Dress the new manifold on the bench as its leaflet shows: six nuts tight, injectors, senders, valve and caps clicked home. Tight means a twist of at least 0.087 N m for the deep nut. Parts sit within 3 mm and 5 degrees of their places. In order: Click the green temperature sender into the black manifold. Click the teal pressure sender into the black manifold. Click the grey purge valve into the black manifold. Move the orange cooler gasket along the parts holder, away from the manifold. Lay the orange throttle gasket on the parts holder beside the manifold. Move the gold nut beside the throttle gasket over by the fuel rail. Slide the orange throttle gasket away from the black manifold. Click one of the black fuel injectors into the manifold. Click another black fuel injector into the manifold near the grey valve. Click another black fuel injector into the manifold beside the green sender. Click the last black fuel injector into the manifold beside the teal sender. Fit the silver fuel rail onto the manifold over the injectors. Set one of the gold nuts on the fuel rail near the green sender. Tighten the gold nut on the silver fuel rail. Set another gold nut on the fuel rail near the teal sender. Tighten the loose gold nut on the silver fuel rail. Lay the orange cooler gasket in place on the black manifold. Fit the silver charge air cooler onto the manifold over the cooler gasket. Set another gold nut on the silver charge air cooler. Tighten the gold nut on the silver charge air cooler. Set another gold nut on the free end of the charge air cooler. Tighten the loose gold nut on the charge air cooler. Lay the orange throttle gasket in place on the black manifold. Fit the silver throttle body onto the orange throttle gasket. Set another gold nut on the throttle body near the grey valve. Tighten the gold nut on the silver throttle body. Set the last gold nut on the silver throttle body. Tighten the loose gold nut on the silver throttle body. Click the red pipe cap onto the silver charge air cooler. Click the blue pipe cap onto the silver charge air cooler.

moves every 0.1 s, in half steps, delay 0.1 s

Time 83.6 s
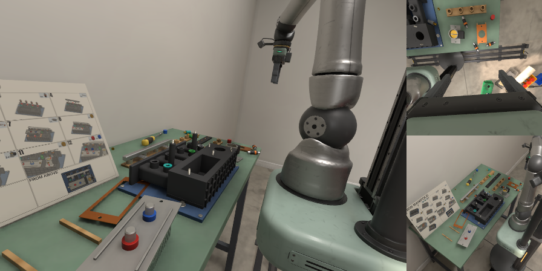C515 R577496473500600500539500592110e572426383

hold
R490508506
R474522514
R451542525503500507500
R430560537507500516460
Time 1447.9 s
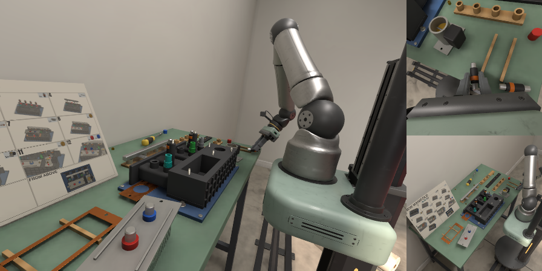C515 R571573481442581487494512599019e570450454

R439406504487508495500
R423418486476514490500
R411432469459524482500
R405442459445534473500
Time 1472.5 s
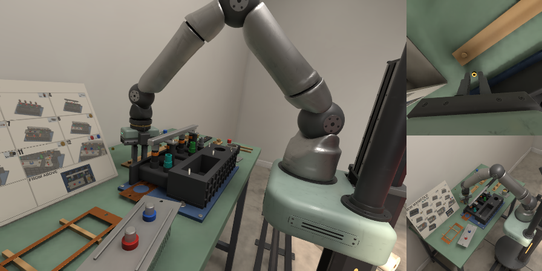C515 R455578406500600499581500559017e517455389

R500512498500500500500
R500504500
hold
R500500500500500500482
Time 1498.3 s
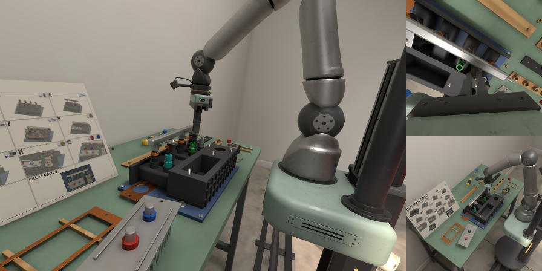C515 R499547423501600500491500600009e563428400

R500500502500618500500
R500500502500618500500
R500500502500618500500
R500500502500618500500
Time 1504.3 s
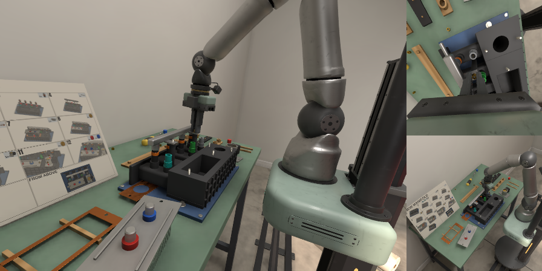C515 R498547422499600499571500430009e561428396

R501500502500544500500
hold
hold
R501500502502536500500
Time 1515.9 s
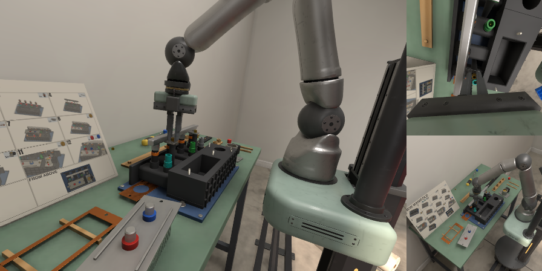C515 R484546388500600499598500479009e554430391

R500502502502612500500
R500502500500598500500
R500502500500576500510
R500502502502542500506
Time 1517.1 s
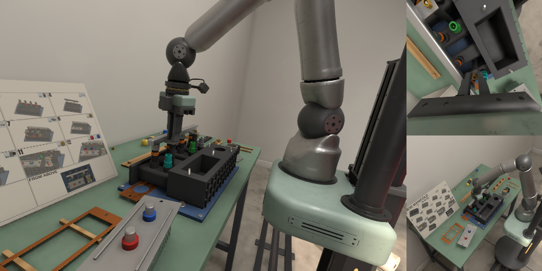C515 R484546388499600500574501433015e554430389

R500500500500390500500
R500500502500390498500
R500500500500388498500
R498500500498388500500
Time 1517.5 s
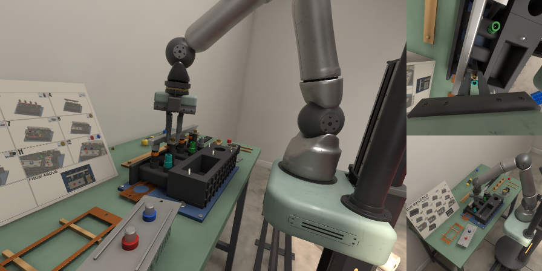C515 R483546388500600500600500509015e554430393

R500500500500390500500
R500500500500390500500
R500500498500388498500
R500500500500388500500
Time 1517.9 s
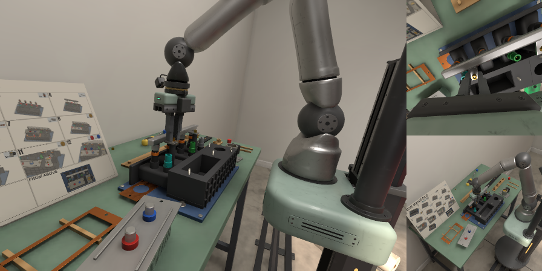C515 R483546388500600499559500581015e553431396

R498500500500390500500
R500500500500390500500
R500500498500390500500
R502500500500388500500
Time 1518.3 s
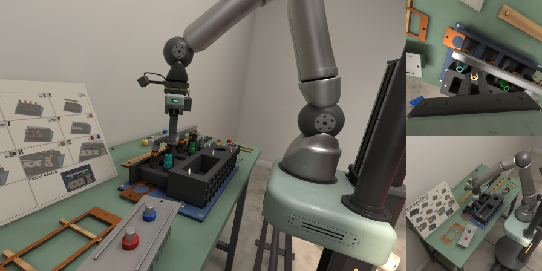C515 R483546388501600500479500598015e553431399

R500500500500388500500
R500500500502390500500
R500500500502390500500
R500500500500388498500
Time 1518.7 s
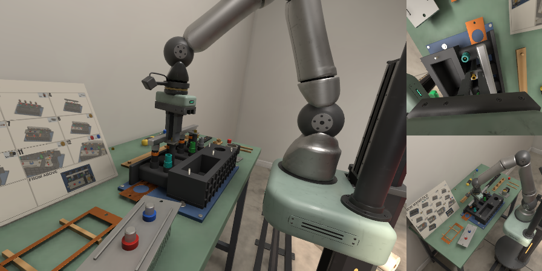C515 R483546388500600501413500549015e553431402

R500502500500388498500
R502500500500390500500
R502500500500392500500
R500500500500406500500e499506529
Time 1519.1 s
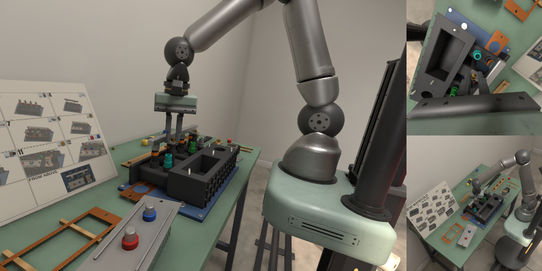C515 R483546388500600502405500468015e553432406

R500500500500428500485
R500500500500460500500
hold
R500500498500498500500
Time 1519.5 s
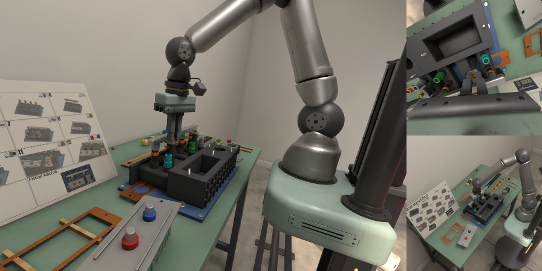C515 R484546388499600502435501424009e552433411

hold
hold
R500500500500538500500
R500500498500578500500
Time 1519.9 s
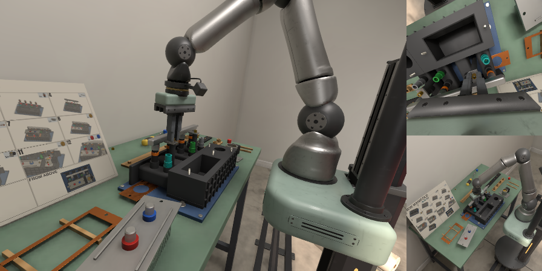C515 R484546388499600502434501425009e552433411

R500500498500600500500
R499500498500610500500
R499500498500614502500
R499500498500614502500
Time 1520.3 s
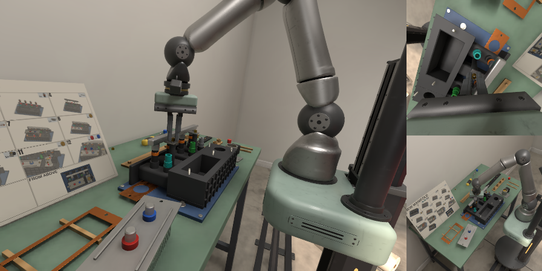C515 R484546388500600502400501493009e552432406

R499500498500614502500
R498502500500614500500
R498502500498614501500
R496502499500614502500
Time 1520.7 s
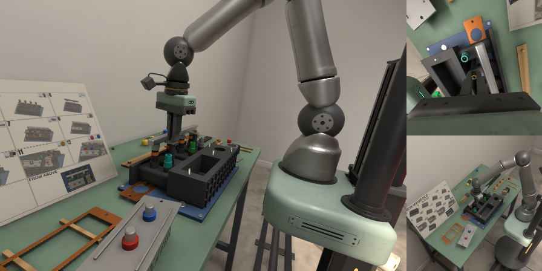C515 R484546388501600501429500571009e552431401

R496502499500614500500
R496502499500614500500
R496502499500614502500
R496502501500614502500
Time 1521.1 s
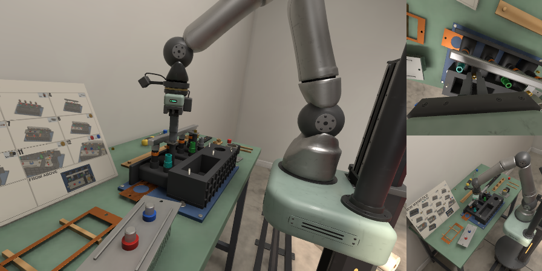C515 R484546388502600500507500600009e553431398

R498502501500614502500
R498502501500614502500
R498502501500614502500
R498502501502614500500
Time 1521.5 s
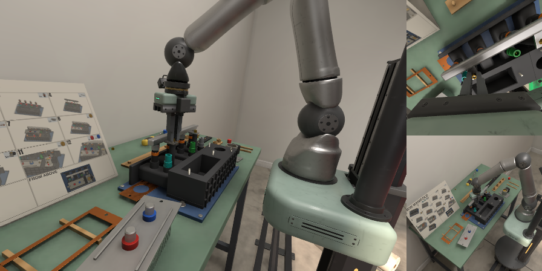C515 R484546388501600499581500559009e553431394

R498502501502614500500
R498502501500614502500
R500502502500612502500
R500502502500612500500
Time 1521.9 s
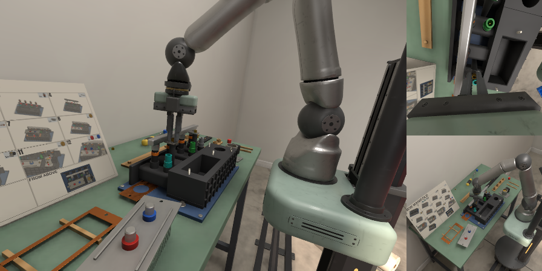C515 R484546388500600499597500478009e554430391

R500502502500614500500
R500502502502610500500
R500502502502596500500
R500502500500574500510
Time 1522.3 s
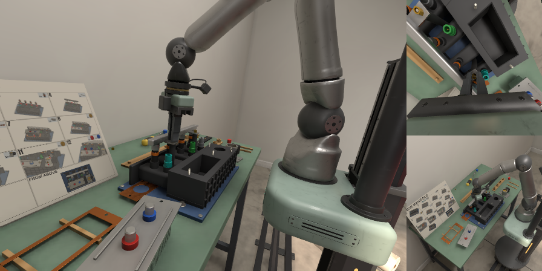C515 R484546388499600500549500413009e554430388

R500502500500542500506
R500500500500508500500
R500500500500464500500
R500500502500428500500
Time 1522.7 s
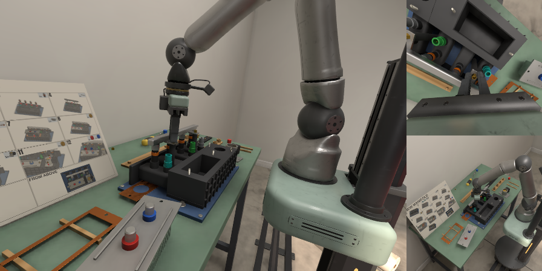C515 R484546388499600500530500405015e554430387

R500500502502404500500
R500498500500392500500
R500500500500390500500
R500500500500390500500
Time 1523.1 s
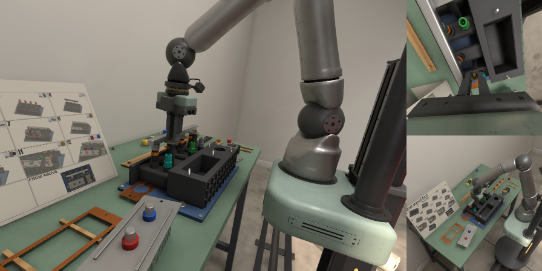C515 R483546388499600499586500449015e554430389

R500500500500390500500
R498500500500388500500
R498500500500388500500
R500500500500390498500e495502521
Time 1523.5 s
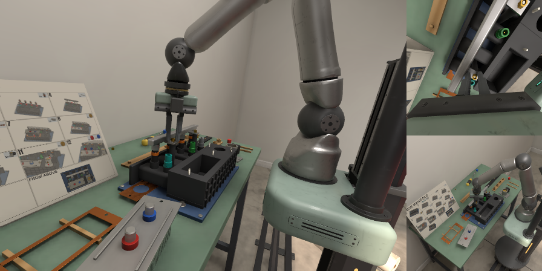C515 R483546388500600499595501531015e554430392

R500500500500390498500
R500500500500388500500
R500500498500388500500
R500500500500390500500
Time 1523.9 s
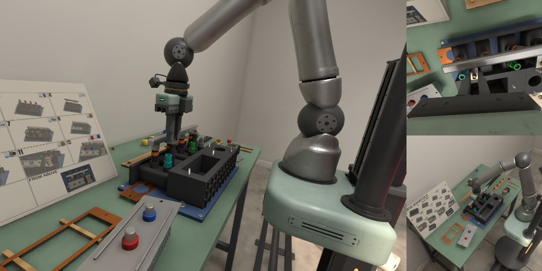C515 R483546388501600500540500592015e553431396

R498502500500390500500
R500500498500390500500
R500500500500388500500
R500500500500388498500
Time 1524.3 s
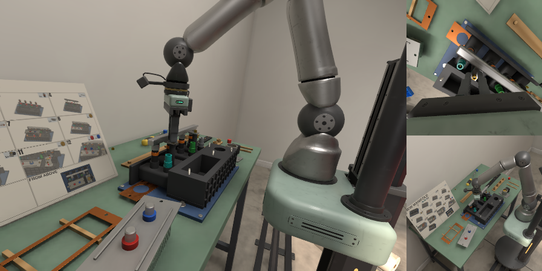C515 R483546387501600500459500591015e553431399

R500500500500390498500
R500500500500390500500
R502500500500388500500
R502500500500388500500
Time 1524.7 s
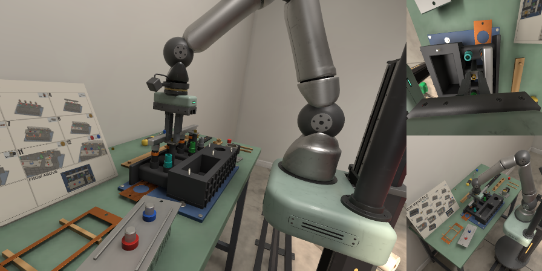C515 R483546388501600501405500530015e552432402

R500500500500390500500
R500500500500392500500
R500500500500406500500
R502500500500428500485
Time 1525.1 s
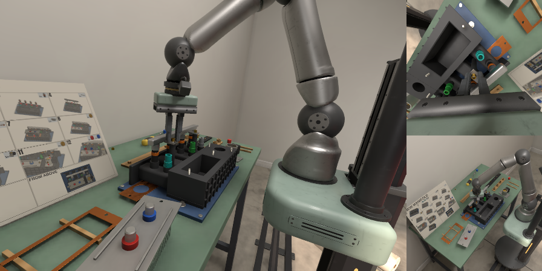C515 R483546388500600501413500451015e552432407

R502500500500460500500
hold
R500500500500498500500
hold
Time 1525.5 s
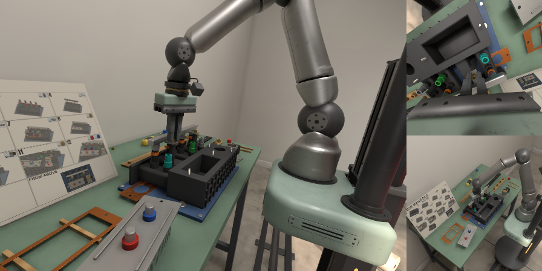C515 R484546388499600501428500430009e552433409

hold
R500502498500538500500
R500502498500578500500
R499502498500598500500
R498502500500606500500
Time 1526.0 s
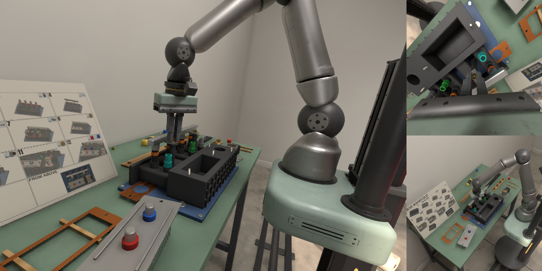C515 R484546388500600502412501453009e552432407

R498502500500612502500
R498502500500612502500
R498502500500612500500
R498502500500612500500
